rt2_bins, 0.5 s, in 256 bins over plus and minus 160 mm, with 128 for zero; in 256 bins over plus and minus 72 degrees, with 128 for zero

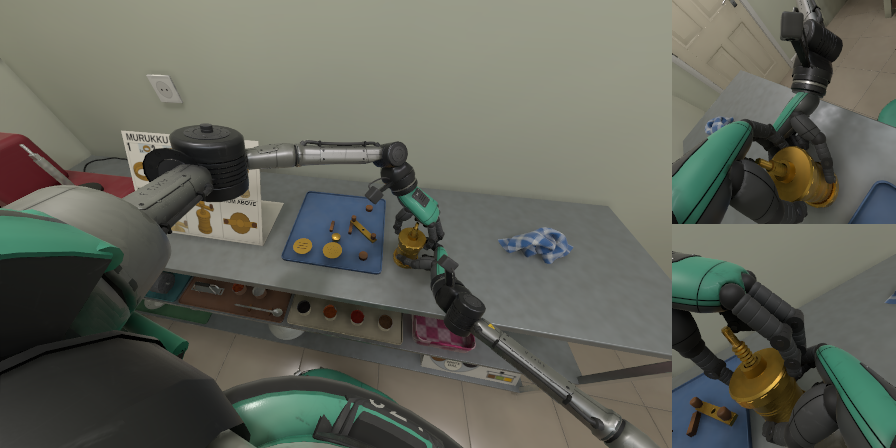R 495 -5 42, 36 79 -49, 91 -42 0, 50, tips 15 13 124, 24 76 125, 6 78 125, -10 43 56, -22 42 51. L 497 -2 100, 1 0 -100, 18 98 0, 62, tips 15 -9 125, 24 -87 125, 6 -85 125, -10 -42 57, -21 -41 52. Base. Head 23 46. Camera 102 32 560, 59 27 -76, 39 -92 -2

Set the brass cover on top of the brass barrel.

0 128 128 128 128 128 128 163 128 128 128 128 128 128 128 128 128 128 128 128 128 128 128 127 127 128 127 128 71 130 128 128 128 128 128 128 128 129 128 128 128 128 128 128 128 128 128 128 128 128
